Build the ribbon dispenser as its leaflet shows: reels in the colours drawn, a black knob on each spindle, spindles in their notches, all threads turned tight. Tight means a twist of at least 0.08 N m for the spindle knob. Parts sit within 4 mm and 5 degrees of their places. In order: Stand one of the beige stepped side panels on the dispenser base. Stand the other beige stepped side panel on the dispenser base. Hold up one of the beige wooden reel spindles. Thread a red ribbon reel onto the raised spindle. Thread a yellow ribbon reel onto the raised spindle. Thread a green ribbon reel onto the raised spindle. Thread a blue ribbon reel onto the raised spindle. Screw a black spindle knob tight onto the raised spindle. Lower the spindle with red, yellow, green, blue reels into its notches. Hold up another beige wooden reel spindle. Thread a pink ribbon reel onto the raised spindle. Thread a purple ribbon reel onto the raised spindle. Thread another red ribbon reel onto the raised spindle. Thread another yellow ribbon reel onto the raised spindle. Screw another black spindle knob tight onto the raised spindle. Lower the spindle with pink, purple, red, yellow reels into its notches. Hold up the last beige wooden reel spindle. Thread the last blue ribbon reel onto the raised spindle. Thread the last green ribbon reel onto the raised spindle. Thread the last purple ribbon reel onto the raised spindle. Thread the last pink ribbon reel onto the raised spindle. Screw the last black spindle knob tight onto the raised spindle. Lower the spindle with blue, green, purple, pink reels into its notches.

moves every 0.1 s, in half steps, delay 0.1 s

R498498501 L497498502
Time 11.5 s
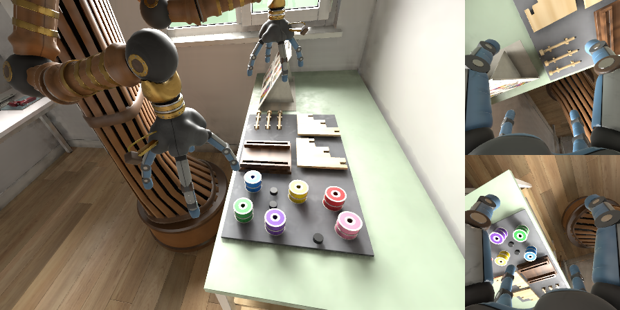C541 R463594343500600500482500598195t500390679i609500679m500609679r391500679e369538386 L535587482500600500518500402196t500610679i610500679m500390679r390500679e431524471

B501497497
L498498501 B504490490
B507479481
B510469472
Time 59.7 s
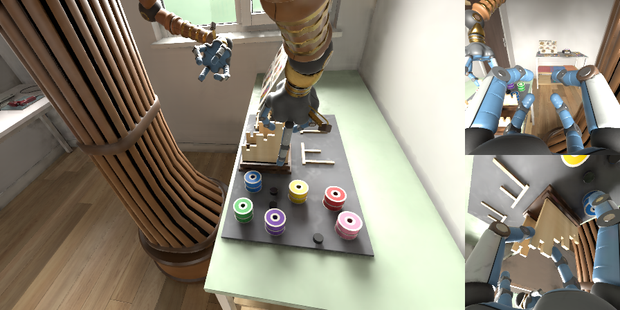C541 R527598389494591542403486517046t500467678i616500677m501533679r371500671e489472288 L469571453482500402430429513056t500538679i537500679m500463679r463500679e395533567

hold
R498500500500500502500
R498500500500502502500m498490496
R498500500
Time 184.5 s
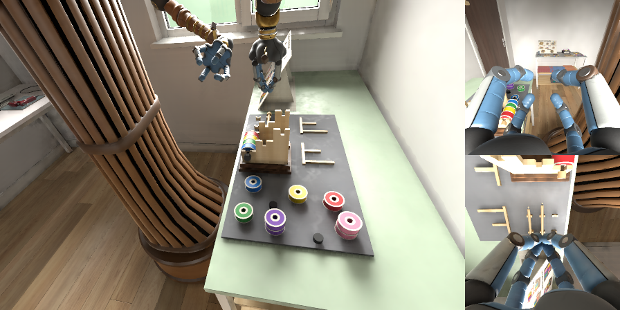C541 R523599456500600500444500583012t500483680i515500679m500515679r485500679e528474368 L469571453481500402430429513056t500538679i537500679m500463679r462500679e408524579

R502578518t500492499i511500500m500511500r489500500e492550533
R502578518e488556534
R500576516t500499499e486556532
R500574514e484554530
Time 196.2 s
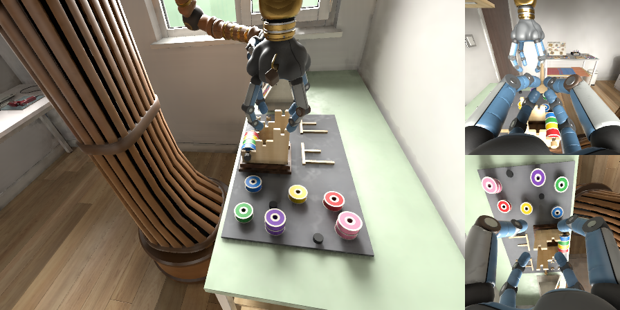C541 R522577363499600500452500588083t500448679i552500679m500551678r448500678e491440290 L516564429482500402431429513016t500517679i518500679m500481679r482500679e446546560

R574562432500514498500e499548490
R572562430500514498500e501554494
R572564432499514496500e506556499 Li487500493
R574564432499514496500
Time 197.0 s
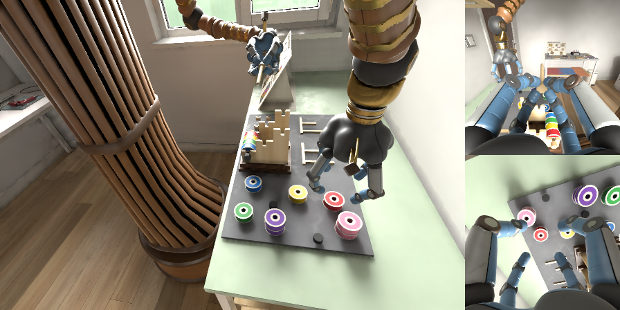C541 R556606332499600501471499596083t500448679i552500679m500551678r448500678e491469289 L515564429481500402430429513016t500517679i518500679m500481679r482500679e446546560

R529572472497508496500e487602510
R509564491e490578513
R500538502e495548511
hold
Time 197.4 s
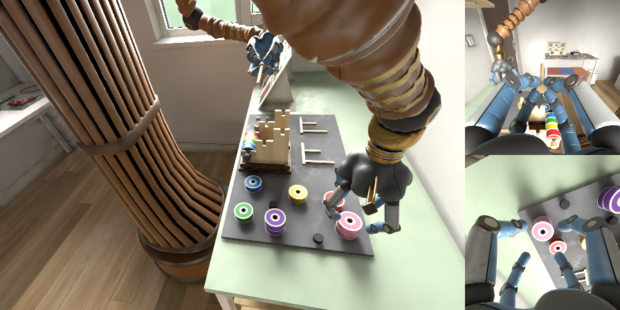C541 R561622326499600501475499597083t500448679i552500679m500551678r448500678e488486290 L515564429481500402430429513016t500517679i518500679m500481679r482500679e446546560

R501496504
L498498500i488499493m499521488r516500491
hold
hold
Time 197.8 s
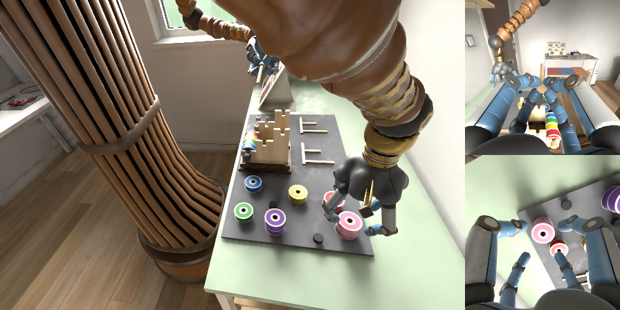C541 R561622327500600500475500597083t500448679i552500679m500551678r448500678e488486290 L515564429481500402430429513016t500517679i519500679m500481679r482500679e446546560

R498498502
R499496504
Lt501485491i488499494
R498498502
hold
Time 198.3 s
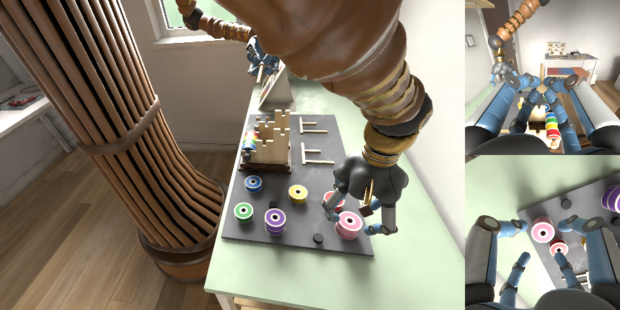C541 R561622327500600500475500597083t500448679i552500679m500551678r448500678e488486290 L515564429481500402430429513016t500516679i519499679m500481679r482499679e446546560

hold
R498520502t500505500i495500500m500496500r504500500
R498542502
R498546502t500505500m500496500
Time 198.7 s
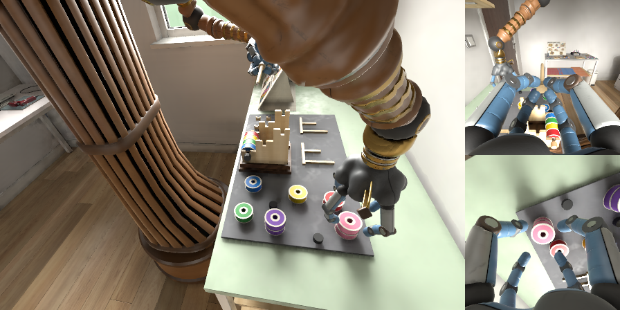C541 R561627327500600500475500597077t500452679i548500679m500549678r451500678e488490292 L515564429481500402430429513016t500516679i519499679m500481679r482499679e446546560

R498538502t500505500i495500500m500496500r504500500
R496530502t500505500i495500500m500496500
R498520500t500505500m500496500r504500500
R498508500t500505500i495500500m500496500r504500500e509506511
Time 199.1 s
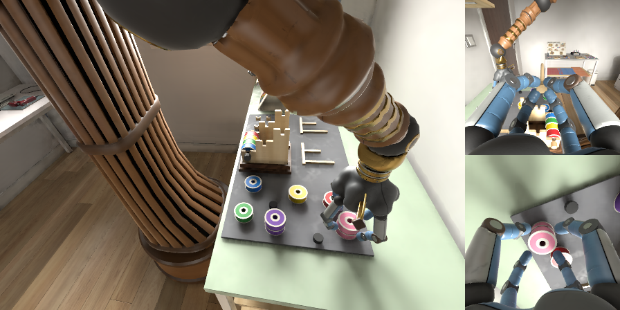C541 R561634328500600500475500597067t500458679i543500679m500544678r455500678e488496294 L515564429481500402430429513016t500516679i519499679m500481679r482499679e446546560

Rt500505500i496500500m500496500
R498498500t500505500i495500500m500496500r504500500
Rt500505500i495500500m500496500r504500500
Rt500502500i495500500m500496500
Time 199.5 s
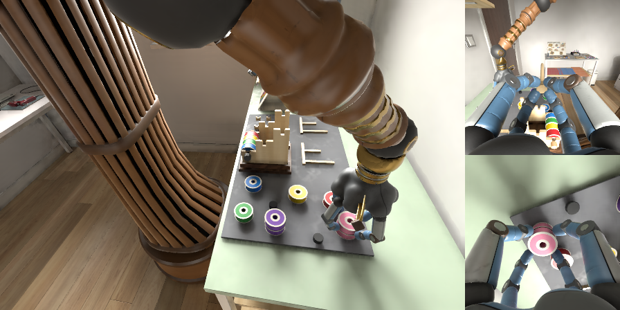C541 R561634328500600500475500597056t500464679i538500679m500540678r459500678e489495295 L515564429481500402430429513016t500516679i519499679m500481679r482499679e446546560

Rt500499500i495500500m500496500r504500500
Ri500499500m500501500
R498494500i501500500r504500501
R498472500t500504499i495500498m500496499r503500499 Lt501485491m500522487
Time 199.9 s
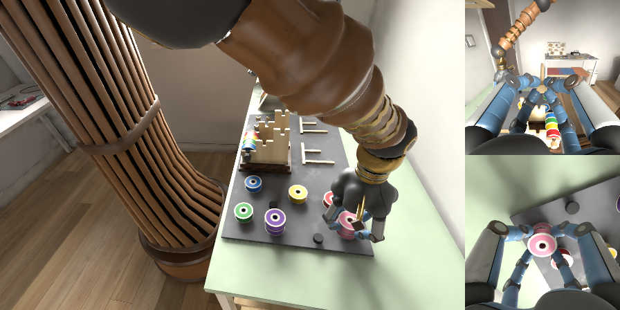C541 R561634328500600500475500597057t500463679i537500679m500539679r462500679e489495295 L515564429481500402430429513016t500516679i519499679m500481679r482499679e446546560

R498446502t500508497i487500495m500488496r509500496
R491422505506502501500t500512495i481500492m500482493r515500493
R481410513514502502500t500512495i481500492m500483493r516500493e472452459
R465414525529506502500e449464448
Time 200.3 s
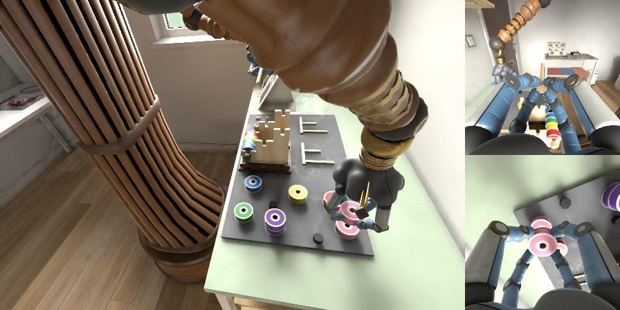C541 R560619329500600504476496597051t500465678i535500678m499536678r464500678e485485287 L516564429481500402431429513016t500516679i519499679m500481679r483499679e446546560

R448424537541508503500e422492442
R441436542547510502500e404518444
R439442544551510501500e401536454
R439444546551510503500
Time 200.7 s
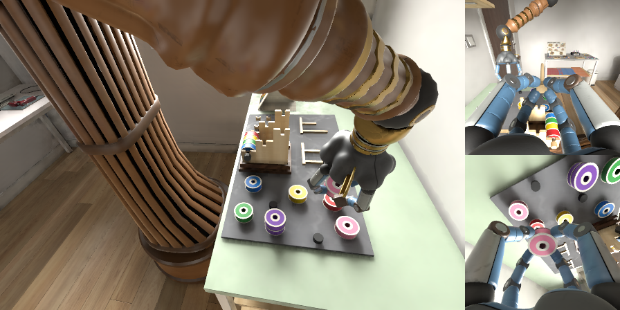C541 R548604339501593536483465592051t500466678i534500678m499536678r464500678e465486275 L515564429481500402430429513016t500516679i519499679m500481679r483499679e446546560

R439444546551510503500
R439446546551510501500
R439446546553510501500e396568493
R440444548553510503500
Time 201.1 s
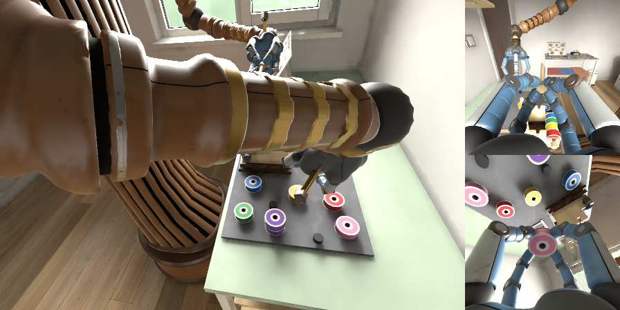C541 R535591350504574567490434574051t500466678i534500678m499536678r464500678e442497270 L515564429481500402430429513016t500516679i519499679m500481679r483499679e446546560

R440446548551510503500
R440446550551510501500
R440448550551510501500e407576532
R438448550551510501500e412572540
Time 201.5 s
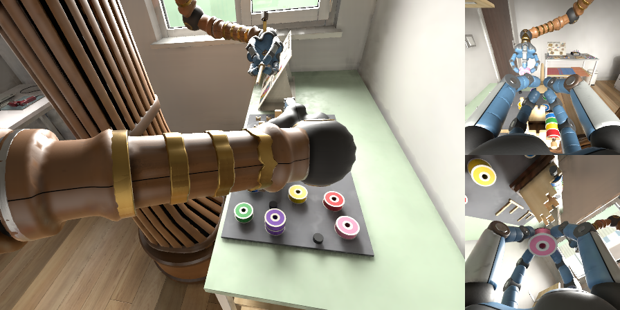C541 R522579361509546588496411546051t500466678i534500678m499536678r464500678e419513274 L515564429481500402430429513016t500516679i519499679m500481679r483499679e446546560

R438448550553510501500e411572548
R438448552553508501500 Lt501485492m499523487r515500492
R445450556549508502500 Lt501485492
R462462561536506501500 Lt501485492
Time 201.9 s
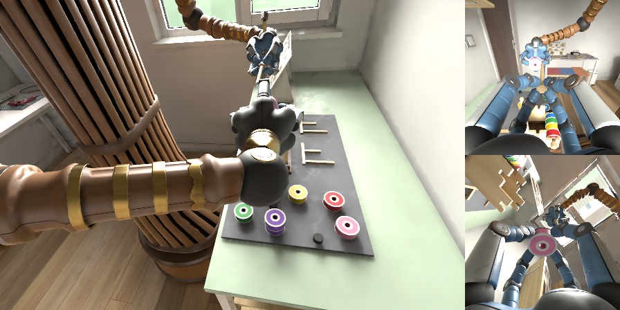C541 R509566372516512598500401512051t500466678i534500678m499536678r464500678e400527286 L515564429481500402430429513016t500516679i519499679m500481679r482499679e446546560

R480476563522504501500e479538537 Lt501485491m499523486
R495490553512500500500e501522520
R501496540e511516511
R501498522 Lt501485492
